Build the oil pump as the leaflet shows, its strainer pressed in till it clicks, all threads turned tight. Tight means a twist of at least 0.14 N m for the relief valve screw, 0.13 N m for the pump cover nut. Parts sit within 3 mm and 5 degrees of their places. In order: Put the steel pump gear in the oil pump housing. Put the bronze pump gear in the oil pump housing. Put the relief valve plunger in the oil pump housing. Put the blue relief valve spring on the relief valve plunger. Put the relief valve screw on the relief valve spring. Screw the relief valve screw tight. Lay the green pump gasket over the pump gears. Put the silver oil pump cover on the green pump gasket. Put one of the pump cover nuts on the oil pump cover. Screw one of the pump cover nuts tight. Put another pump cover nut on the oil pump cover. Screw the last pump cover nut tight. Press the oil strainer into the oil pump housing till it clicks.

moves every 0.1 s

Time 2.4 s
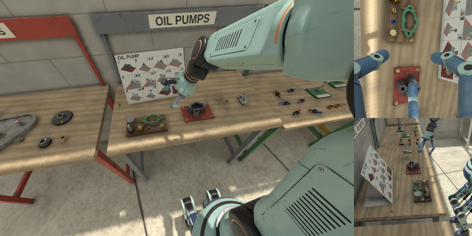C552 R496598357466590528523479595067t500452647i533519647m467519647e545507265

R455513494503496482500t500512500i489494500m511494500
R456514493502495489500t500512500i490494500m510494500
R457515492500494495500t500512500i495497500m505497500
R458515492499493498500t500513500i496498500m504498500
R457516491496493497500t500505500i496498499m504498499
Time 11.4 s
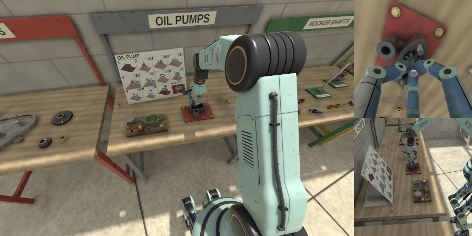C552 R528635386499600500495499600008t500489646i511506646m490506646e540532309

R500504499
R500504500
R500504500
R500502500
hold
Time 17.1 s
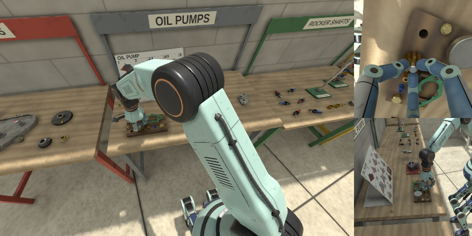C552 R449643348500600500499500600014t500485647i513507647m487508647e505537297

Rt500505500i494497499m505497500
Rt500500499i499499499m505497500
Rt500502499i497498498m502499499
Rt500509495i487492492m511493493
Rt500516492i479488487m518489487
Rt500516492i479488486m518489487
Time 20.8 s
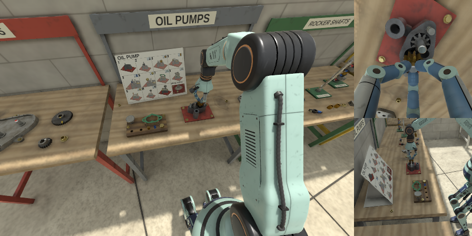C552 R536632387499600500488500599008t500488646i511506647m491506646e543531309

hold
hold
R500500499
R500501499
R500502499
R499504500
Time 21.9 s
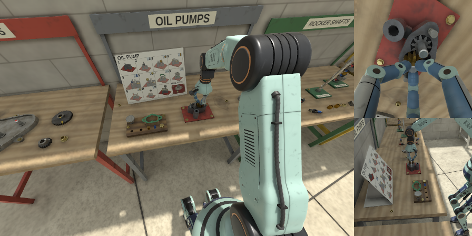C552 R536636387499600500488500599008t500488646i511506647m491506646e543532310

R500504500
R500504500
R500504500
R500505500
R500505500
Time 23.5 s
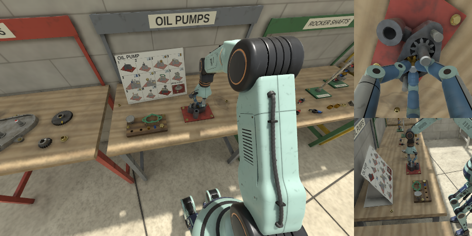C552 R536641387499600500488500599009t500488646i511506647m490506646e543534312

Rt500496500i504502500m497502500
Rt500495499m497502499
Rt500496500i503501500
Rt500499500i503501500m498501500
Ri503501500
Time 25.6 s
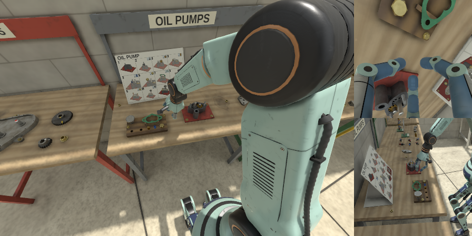C552 R494633367486594532488466593028t500478646i519511646m481511646e532518288

R443511474486498496500
R445512476479498491500
R449514479480499490500
R457516481485499491500
R473518487492499495500
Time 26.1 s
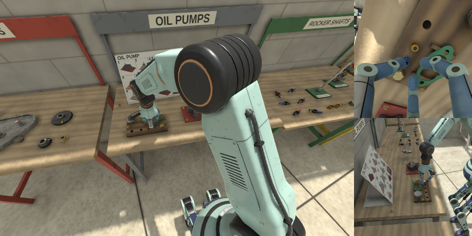C553 R463641351498600503483497598028t500478646i519511646m481511646e514530296

R486519493
R495516498
R499513500
R500507500
hold
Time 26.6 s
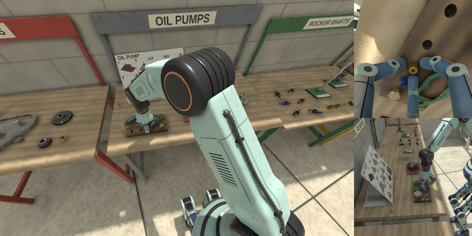C552 R460648350499600500482500598028t500478646i519511646m481511646e509535298

hold
R501500501i499500500
Rt500503499i495498498m504497498
R500500501499500500500t500504500i496498500m503498500
hold
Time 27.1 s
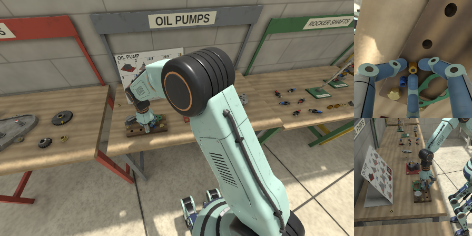C552 R460648350499600500482500598022t500481646i516509646m484509646e510535299

Rt500503501i498499501m502499501
Rt500503501i497498501m503498501
Rt500504500i496498500m504498500
Rt500505500i496497500m504498500
Rt500505500i495497500m505497500
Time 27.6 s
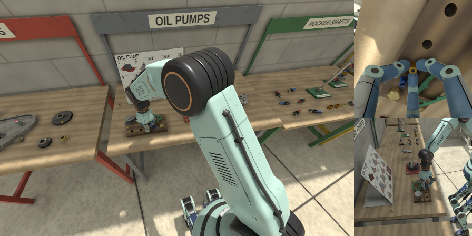C552 R460648350499600499482500598012t500486647i512507647m487507647e510535299

Rt500505500i495497500
Rt500502499i497498498m502499499
Rt500505497i493496495m506497496
Rt500508495i490494493m510494493
Rt500509495i489493493m511494493
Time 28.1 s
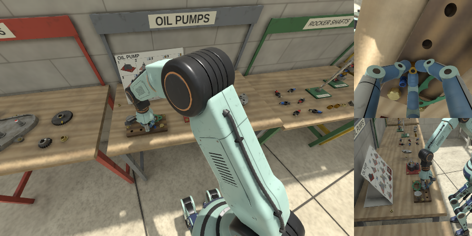C552 R460648350499600499482500598009t500488646i511506646m489507646e510535299

hold
Rt500508496
hold
hold
R500494500
R501488500
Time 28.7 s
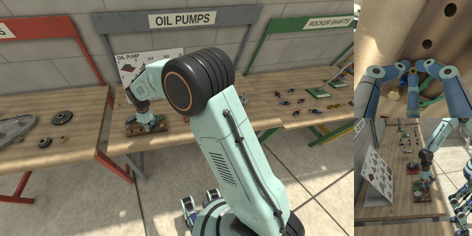C552 R460648350499600499482500598009t500488646i511506646m489507646e510535299

R503483500
R507481502
R519481507
R532483511
R545486515
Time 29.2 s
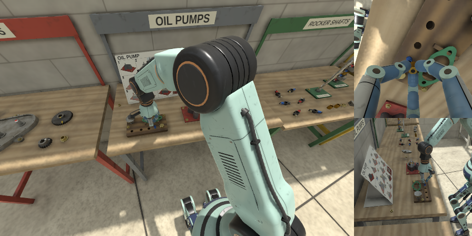C552 R466639352499600500482500598009t500488646i511506646m489507646e516529296

R554488518
R558490519
R559491520500500499500i490494494m509494495
R560491520
R559491520
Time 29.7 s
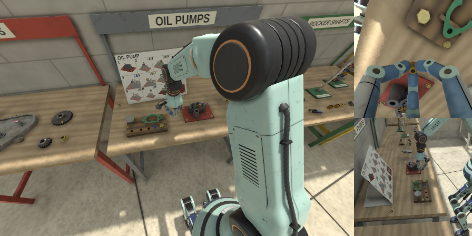C552 R499632363499600500482500598009t500488646i511506646m489507646e531523296

R557492519
R556494518
R546499515
R536503512
R523506508
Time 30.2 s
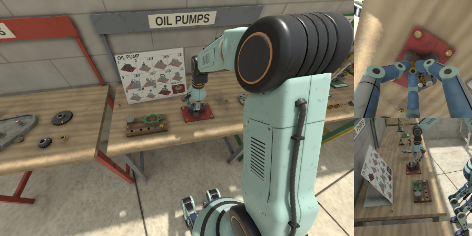C552 R526631372499600500482500598009t500488646i511506646m489506646e540523299

R511507504
R504505502
hold
hold
hold
R499501499
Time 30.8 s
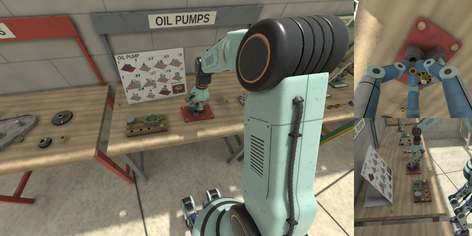C552 R529633373499600500482500598009t500488646i511506646m489506646e541524300

R499502499
R500502499501500500500
R500503500
R500503500
R500504500
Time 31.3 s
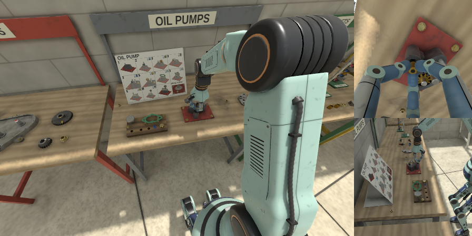C552 R529634373499600501482499598009t500488646i511506646m489506646e541524300

R500504500
R500504500
R500504500
R500504500
hold
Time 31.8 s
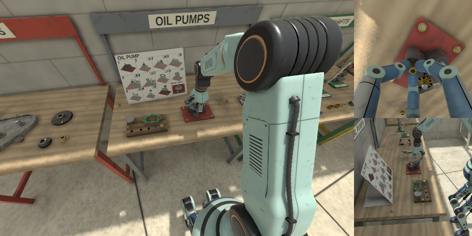C552 R529636373499600501482499598009t500488646i511506646m489506646e541525301

R500501500
hold
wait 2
Rt500504498i495497497m505496497
Rt500499500i499500500m501500500
Rt500498500i502501500m498501500
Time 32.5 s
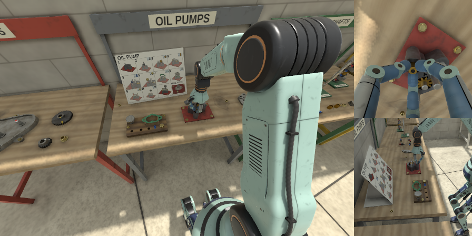C552 R529637373499600501482499598010t500487646i511506646m488507646e541525301

Rt500496500i504502500m496502500
Rt500496500m496502500
Ri503502500m497502500
Rt500498500
Ri502501500
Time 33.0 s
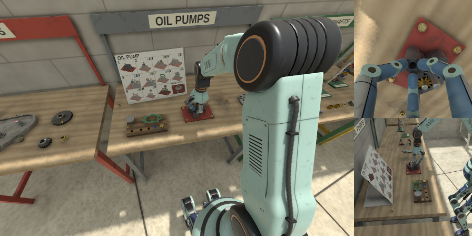C552 R529637373499600501482499598021t500482646i516509646m484509646e541525301

Rt500499500
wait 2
R498495499t500497500i503502500m497502500
R495490498501500500500
R486490494505500501500
R476493490510500503500
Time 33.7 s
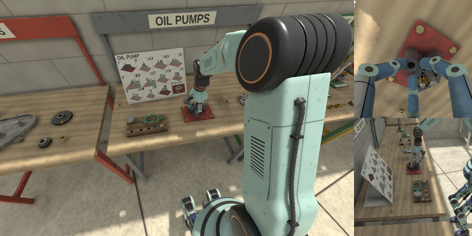C552 R526634372499600504482496598027t500479647i519511646m482511646e540522298

R465497486518500506500
R458502482523500508500
R450505479517500508500
R444507479507499507500
R443509481500499505500
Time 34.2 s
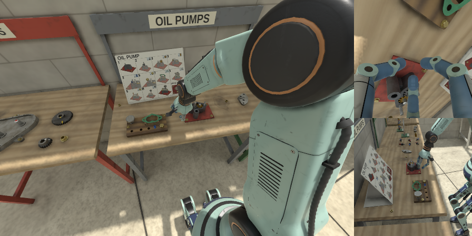C552 R502634363488594532485467593028t500478647i519511646m481511646e536516286

R443510481495499503500
R446509483486500496500
R451510485478500490500
R458512488480500490500
R466514490486500493500
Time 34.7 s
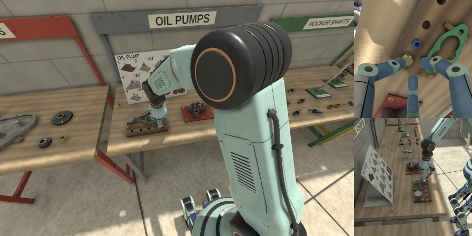C552 R474640353496600506483493598028t500478647i519511646m481511646e520526294

R480515493493500497500
R491517496
R497515499
R500512500
R501506501500500500500
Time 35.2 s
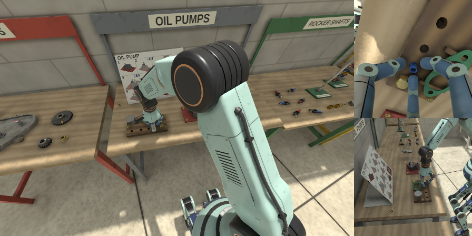C552 R468648351499600500483500599028t500478647i519511646m481511646e514532299

hold
R500500500
hold
Rt500505500i496498500m504498500
hold
Rt500505500i496498500m504498500
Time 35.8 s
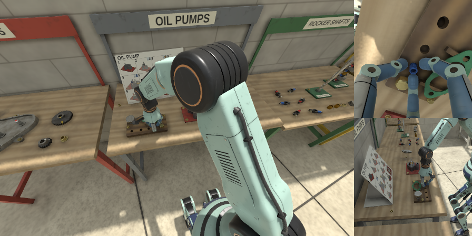C552 R469649351499600500483500599021t500482647i516510646m484510646e514532299

Rt500505500i496497500m504497500
Rt500505500i496497500m504497500
Rt500505500i496497500m504497500
Rt500505500i496498500m504498500
Rt500505500i495498500m504498500
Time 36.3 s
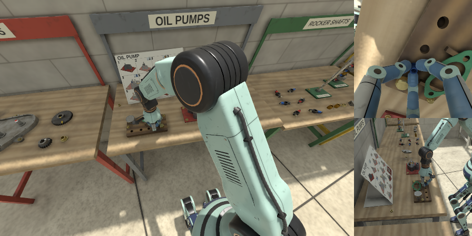C552 R469649351499600500483500599011t500488647i512507647m488507647e514532299

Rt500502498i497498498m503498498
Rt500505496i493496495m507496495
Rt500508495i489493493m511493493
Ri489494494
hold
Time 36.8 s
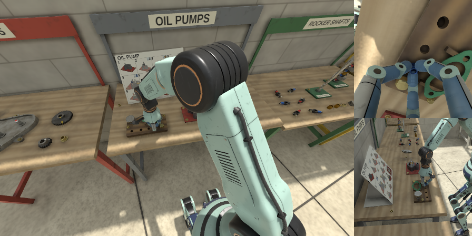C552 R469649351499600500483500599008t500489646i511506646m489506646e514532299

hold
R500495500
R500489500m510495494
R502484501
R505482502
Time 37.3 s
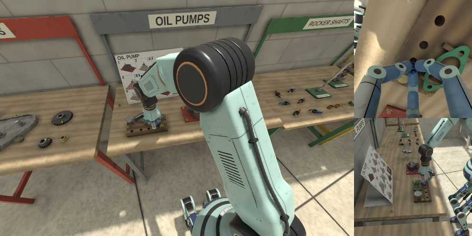C552 R469643352499600500483500598008t500489646i511506646m489506646e515531298

R514482505
R525484509
R538486513
R547487517
R552489518
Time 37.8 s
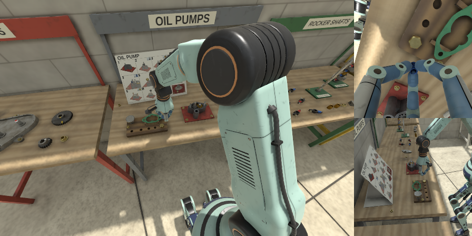C552 R487635358499600500483500598008t500489646i511506646m489506646e524525296

R554490519
R556490520
R555491519
R552492519
R547495517
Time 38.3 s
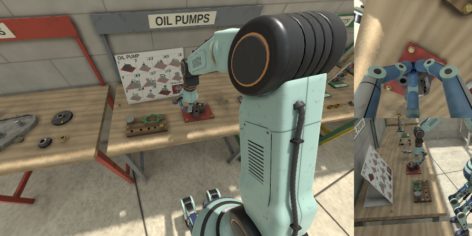C552 R517630369499600500483499598008t500489646i511506646m489506646e536522296

R540499514
R531503511
R519506507
R509507504
R503505501
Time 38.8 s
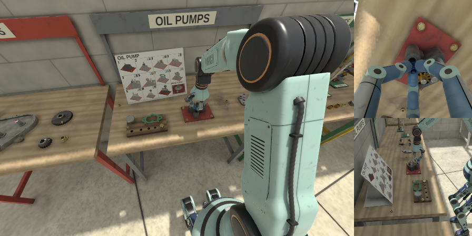C552 R529633373499600500483500598008t500489646i511506646m489506646e541524300

hold
hold
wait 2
R500501499
R500503498
R500504499
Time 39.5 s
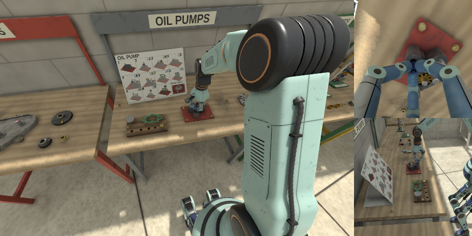C552 R529634373499600501483499598008t500489646i511506646m489506646e541524300

R500505500
R500505500
R500504499
R500504499
R500503500
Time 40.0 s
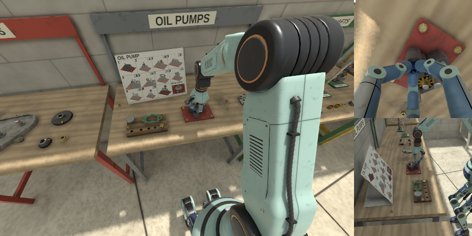C552 R529636372499600500483500598008t500489646i511506646m489506646e541524301

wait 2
R500500500
hold
Rt500504498i495497497m505497498
Rt500501500i499500500m501500500
Rt500498500i502501500m498501500
Rt500496500i504502500m497502500
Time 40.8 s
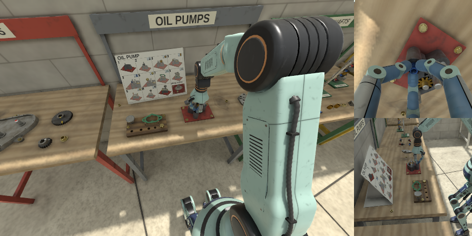C552 R529636372499600500483499598010t500489646i512507647m488507646e541525301

Rt500495499m496502499
Rt500496500i503502500
Rt500496500m498501500
hold
hold
hold
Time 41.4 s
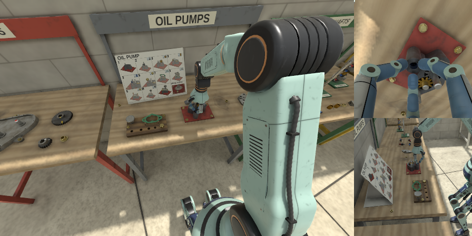C552 R529636372499600500483499598021t500482646i516509646m484509646e541525301

R498496500500499500500t500493500i506503500m494503500
R496491499501498500500t500491500i507504500m493504500
R489490495504496500500i507504500
R481493491509493501500
R473498488515490503500
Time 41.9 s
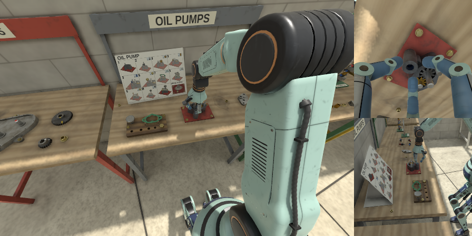C552 R524633371499600507476493597037t500473646i523513646m478513646e540521296

R467502485519486504500
R459505482516479502500
R452507481510473499500
R447509481503471497500
R448510481497472495500
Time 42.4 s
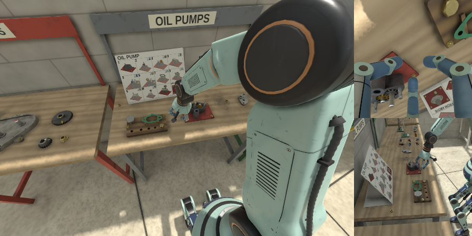C552 R501636362489596527440472575038t500473646i524513646m477513646e535517287

R454510484490476492500
R463510488484482490500
R469512491484487491500
R473513492488490493500
R483515494494495497500
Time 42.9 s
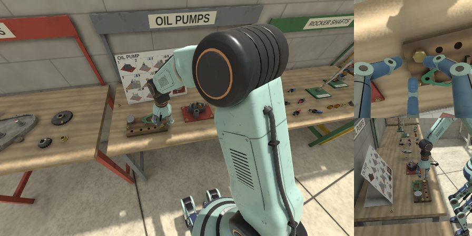C553 R481642354499600502416498554038t500473646i524513646m477513646e522527296

R492516497
R497514499
R499511500500500500500
R500506500
hold
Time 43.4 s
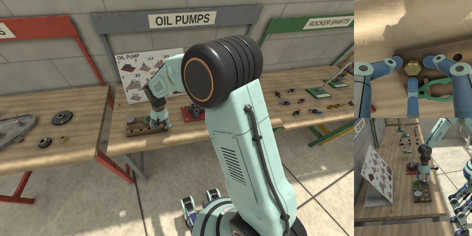C552 R478649353500600500415500553038t500473646i524513646m477513646e518530299

hold
Rm499501500
R501500501500501500500t500503499i495497498m504498499
Rt500504500i496498500m503498500
R500500500m503498501
Rt500503501i498499501m502499501
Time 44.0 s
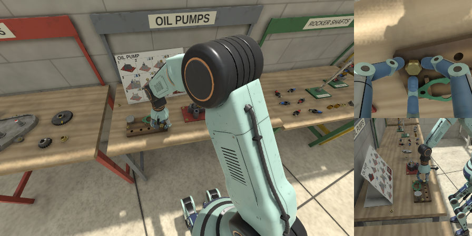C552 R479649353500600500416500554031t500476646i520512646m480512646e519530299

Rt500503501i497498501m503498501
Rt500504500i496498500m504498500
Rt500505500i496497500m505497500
Rt500505500i495497500m505497500
Rt500505500i495497500m505497500
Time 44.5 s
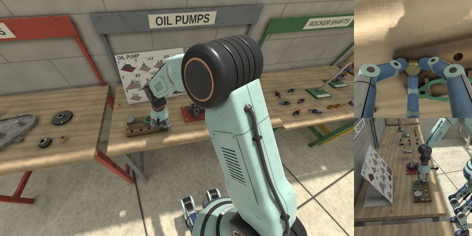C552 R478649353500600500416500554022t500481647i517509647m484509647e518530299

Rt500504498i494497497m506497497
R500500500t500509495i487493492m513492492
Rt500515492i480489487m520488487
Rt500515492i480489487m520489487
Ri481489488
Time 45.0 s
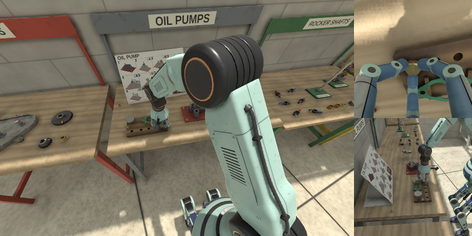C552 R478649353500600500416500554018t500483646i515508646m485508646e519530299

hold
hold
R500494500
R501488500
R505483502500495500500
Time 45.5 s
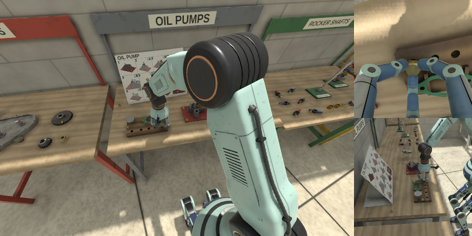C552 R479645353500600500415500553018t500483646i515508646m485508646e519529298

R512481505500489500500
R522481509500479500500
R531484511499469500500
R536487514500460500500
R536490514500455500500
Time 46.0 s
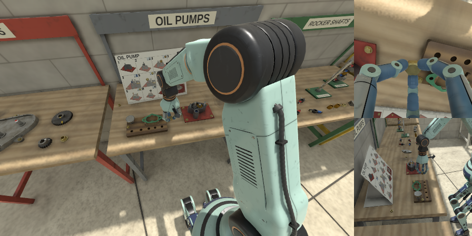C552 R493636359499600500400499501018t500483646i515508646m485508646e527524296

R536490513500453499500
R534491513500454499500
R534492513500453499500
R535492513500453499500
R537492514500453500500
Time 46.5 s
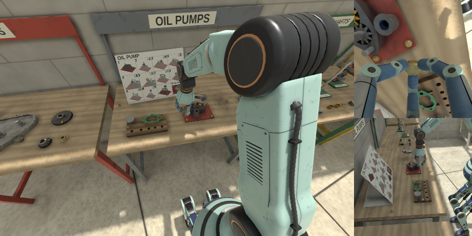C552 R513632367499600500435499424018t500483646i515508646m485508646e535522296

R537493515501457500500
R536496514501464499500
R531500512500473499500
R521505508500485500500
R511507504
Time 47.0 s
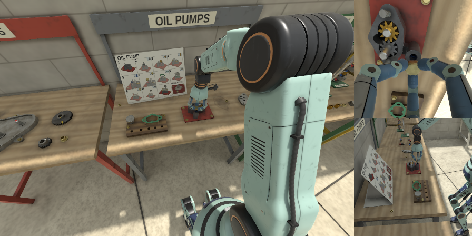C552 R529632373499600500480500402018t500483646i515508646m485508646e541523299

R505505501
R501501500500500499500
hold
hold
hold
R500501500
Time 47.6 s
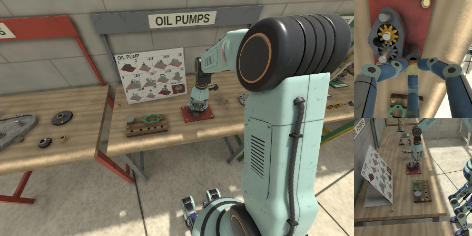C552 R529632373500600500480500402018t500483646i515508646m485508646e541524299

R500502500
R500503500
R500504500
R500504500
R500504500
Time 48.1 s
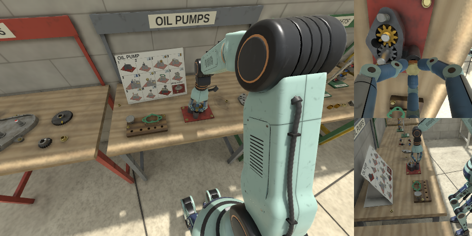C552 R529634373500600500480500402018t500483646i515508646m485508646e541524300

R500504500
R500504500
hold
R500500500
hold
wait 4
